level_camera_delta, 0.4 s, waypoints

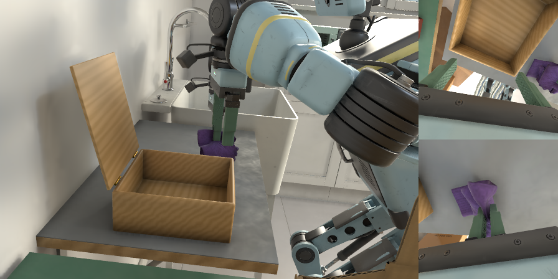R 49 328 922, 1 99 -11, -13 11 99, 9. L 44 212 641, 0 100 0, -14 0 99, 109. Base. Camera 404, 3 35 94, 100 -9 0

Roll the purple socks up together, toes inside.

R508510433525483506498 L500500500 B500500500
